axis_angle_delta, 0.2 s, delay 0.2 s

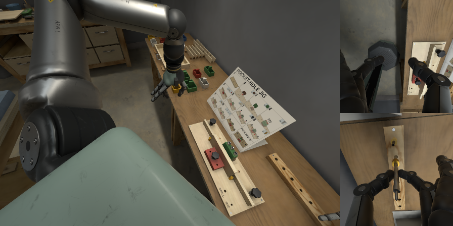R 523 -436 127, 0 0 -100, -86 52 0, 3, tips 0 -12 144, 23 78 145, 0 9 146, -23 86 142. L 464 343 276, 1 0 -100, 80 -60 1, 44, tips 0 32 145, 23 -100 132, 0 -30 146, -23 -103 129. Base. Head 42 53. Camera 111 49 732, 45 40 -80, 67 -75 0

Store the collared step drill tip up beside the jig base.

right position: -2.6 4.7 4.6; rotation: -0.19 0.92 -0.34 0.1; gripper: 0.0; thumb: 0.0 1.0 -0.5; index: 0.0 0.0 0.0; middle: 0.0 -1.6 -0.8; ring: 0.0 0.3 -0.2
left position: 0.0 0.0 0.0; gripper: 4.5; thumb: 0.0 0.0 0.0; index: 0.0 -0.4 -0.3; middle: 0.0 0.0 0.0; ring: 0.0 0.0 -0.1
base: 0.0 0.0 0.0
head: -0.1 0.0
